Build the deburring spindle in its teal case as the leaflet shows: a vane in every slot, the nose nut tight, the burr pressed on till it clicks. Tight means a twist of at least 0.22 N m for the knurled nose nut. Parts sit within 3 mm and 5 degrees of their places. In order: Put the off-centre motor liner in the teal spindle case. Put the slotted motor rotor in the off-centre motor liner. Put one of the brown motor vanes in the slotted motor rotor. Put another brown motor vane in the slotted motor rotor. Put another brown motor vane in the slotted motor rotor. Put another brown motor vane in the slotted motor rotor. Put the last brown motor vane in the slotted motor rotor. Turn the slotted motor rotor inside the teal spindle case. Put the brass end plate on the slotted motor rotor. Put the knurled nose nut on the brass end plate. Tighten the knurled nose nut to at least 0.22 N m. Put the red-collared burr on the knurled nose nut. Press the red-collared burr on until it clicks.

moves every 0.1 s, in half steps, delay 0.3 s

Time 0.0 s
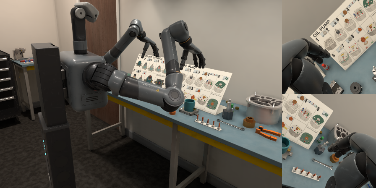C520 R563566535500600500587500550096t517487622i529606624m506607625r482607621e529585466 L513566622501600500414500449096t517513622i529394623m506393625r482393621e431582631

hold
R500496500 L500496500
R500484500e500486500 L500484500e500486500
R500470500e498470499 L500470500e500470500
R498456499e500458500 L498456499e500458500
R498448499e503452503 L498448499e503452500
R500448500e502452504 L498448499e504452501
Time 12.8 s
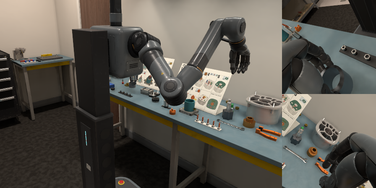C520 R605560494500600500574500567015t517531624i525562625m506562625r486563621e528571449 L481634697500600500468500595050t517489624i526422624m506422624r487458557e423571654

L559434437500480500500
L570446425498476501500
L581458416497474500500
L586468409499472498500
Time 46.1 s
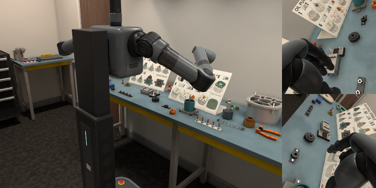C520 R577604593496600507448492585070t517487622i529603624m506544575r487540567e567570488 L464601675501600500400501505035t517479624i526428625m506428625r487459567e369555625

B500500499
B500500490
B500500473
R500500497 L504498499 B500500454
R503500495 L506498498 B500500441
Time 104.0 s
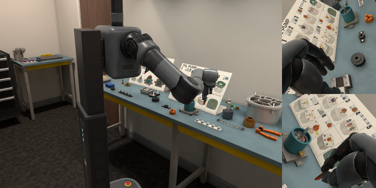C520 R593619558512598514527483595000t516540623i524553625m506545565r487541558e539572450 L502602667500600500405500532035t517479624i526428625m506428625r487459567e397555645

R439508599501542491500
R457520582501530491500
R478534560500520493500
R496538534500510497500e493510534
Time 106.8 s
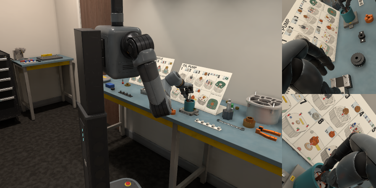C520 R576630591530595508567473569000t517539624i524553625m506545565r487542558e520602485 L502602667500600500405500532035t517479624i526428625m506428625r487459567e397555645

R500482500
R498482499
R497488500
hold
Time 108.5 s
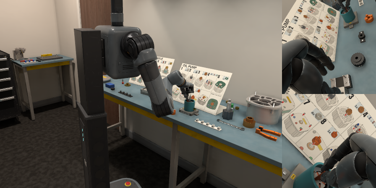C520 R576630591526596507565477573000t517539624i524553625m506545565r487542558e522602485 L502602667500600500405500532035t517479624i526428625m506428625r487459567e397555645

R507506500
R508506499
R507506497
R504508498
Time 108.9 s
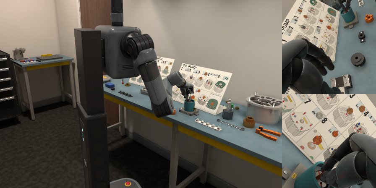C520 R576631591526596507565477573000t517539624i524553625m506545565r487542558e522602485 L502602667500600500405500532035t517479624i526428625m506428625r487459567e397555645

Rt502507498
hold
hold
Rt501504499i499495498
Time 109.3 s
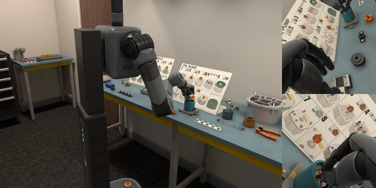C520 R578633591526596507565477573000t517539624i524553625m506545565r487542558e522602485 L502602667500600500405500532035t517479624i526428625m506428625r487459567e397555645

R503500500500498500500t500501500i500499500
Rt500499500i500501500
Ri500501500
Rt501498499i500502499
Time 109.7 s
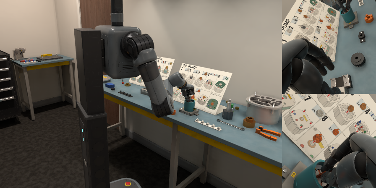C520 R578633591526596507565477573000t517539624i524553625m506545565r487542558e522602485 L502602667500600500405500532035t517479624i526428625m506428625r487459567e397555645

Rt501498499i501505500
Rt501493499i501514500m500499503r500499502
R498500499t501493500i502516499m500499505r500499505
Rt500496500i501508498m500499507r500499505
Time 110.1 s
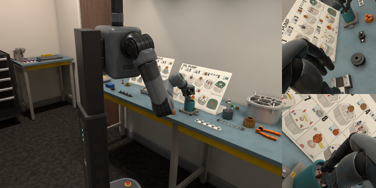C520 R578633591526596507564477573000t516536624i524552625m506545565r487542558e523601484 L502602667500600500405500532035t517479624i526428625m506428625r487459567e397555645

Rt500500501i500500499m500500506r500499505
R500498500i500496500m500500504r500499504
R500488500
R500476500m500500503
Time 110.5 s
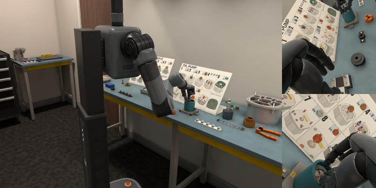C520 R578633591526596507564477573007t517531623i525565625m506544570r487541562e523601484 L502602667500600500405500532035t517479624i526428625m506428625r487459567e397555645

R500462500m500500501
R500454500500498500500
R501462498499486504500
R503476500499472509500t500500499
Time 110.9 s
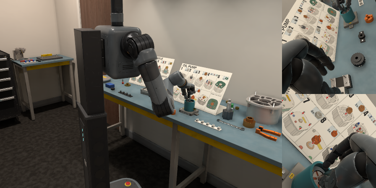C520 R578630591526596507564477573005t517531624i525562625m506544574r487540566e523601484 L502602667500600500405500532035t517479624i526428625m506428625r487459567e397555645

R507484497498456513500
R509488497497446518500
R514492498497446518500
R514496500496452517500
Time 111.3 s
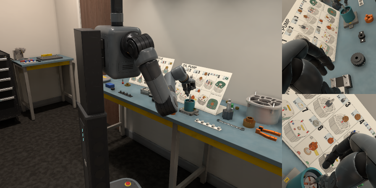C520 R578623591523597509557479580005t517531624i525562625m506544575r487540566e528599483 L502602667500600500405500532035t517479624i526428625m506428625r487459567e397555645

R513498499496464512500
R510498500497478508500e536466498
R506500499499490504500
hold
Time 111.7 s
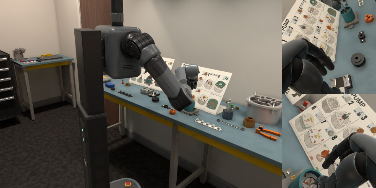C520 R580621591507599512525486596005t517531623i525562625m506544575r487540566e543588478 L502602667500600500405500532035t517479624i526428625m506428625r487459567e397555645

R500500500
hold
hold
Rt500496501i501506502m500500504
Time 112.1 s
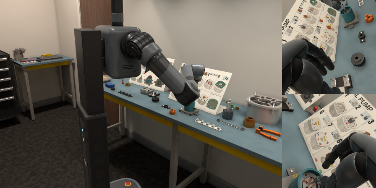C520 R581621591502599512516488598005t517531623i525562625m506544575r487540566e548583478 L502602667500600500405500532035t517479624i526428625m506428625r487459567e397555645

Rt499482503i502521503m500505522
Rt499467501i503534501m500529543
Rt500463498i503533498m500554543
Rt501473496i502524495m500552525
Rm500537506
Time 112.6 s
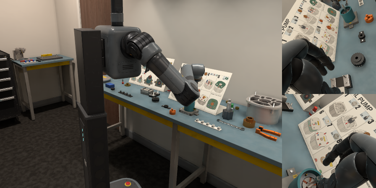C520 R581621591502599512516488598023t516521626i526575628m506545590r487540566e548583478 L502602667500600500405500532035t517479624i526428625m506428625r487459567e397555645

hold
Rm500507500
hold
Rt500499500m500501500
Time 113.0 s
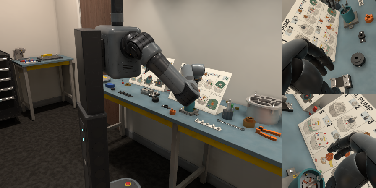C520 R581621591502599512516488598096t517489622i529605623m506603625r487540566e548583478 L502602667500600500405500532035t517479624i526428625m506428625r487459567e397555645

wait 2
Rt500503501i499492502m500497500
Rt500508502i499486502m500492500
Rt500513502i498484501m500488500
Ri499488500m500488500
Rt500511500i499489500m500488500
